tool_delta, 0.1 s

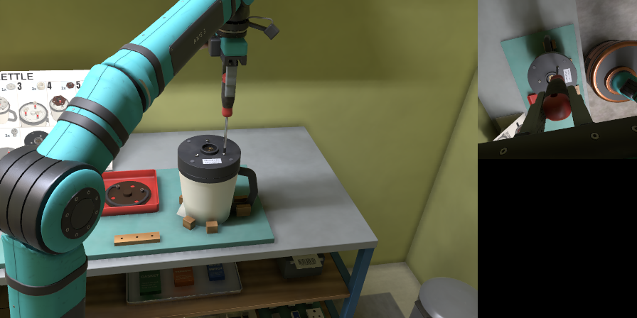R 5 419 937, 0 100 1, 21 1 -98, 31. Base. Camera 811, 4 54 84, 100 -7 0

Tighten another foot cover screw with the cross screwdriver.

R499499504500500474491 B500500500
